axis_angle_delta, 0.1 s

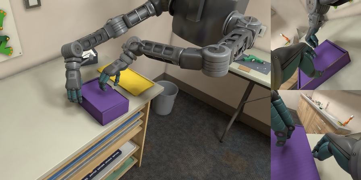R 719 -107 886, -1 13 -99, 61 78 10, 0, tips 14 42 123, 21 51 126, 4 50 125, -13 51 122. L 575 -76 922, 14 -2 -99, -98 11 -14, 57, tips 15 -11 124, 21 -83 125, 4 -84 125, -12 -84 122. Base. Camera 1106 613 1577, -57 -55 -61, -73 67 8

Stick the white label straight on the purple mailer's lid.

right position: 0.0 0.0 0.0; gripper: 0.0; thumb: 0.1 0.3 -0.1; index: 0.0 -0.3 -0.1; middle: 0.0 -0.1 0.0; ring: 0.0 0.0 0.0
left position: -0.1 0.0 0.1; rotation: -0.02 1.00 -0.04 0.2; gripper: 6.0; thumb: 0.0 0.2 0.0; index: 0.0 -0.1 0.0; middle: 0.0 -0.1 0.0; ring: 0.0 -0.1 0.0
base: 0.0 0.0 0.0
